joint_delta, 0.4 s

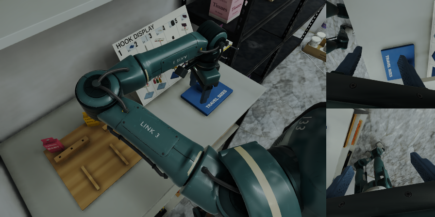R joints 149 73 -118 112 -61 111 -118, 330 -351 370, -3 2 -100, -37 -93 -1, 110. L joints 105 41 -93 115 -79 93 -12, 394 140 242, 2 3 -100, 100 6 2, 70. Torso joints 452. Base. Camera 3 365 756, 56 -15 -81, -28 -96 -2

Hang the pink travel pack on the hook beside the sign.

L481684497517476500492500 B500500500
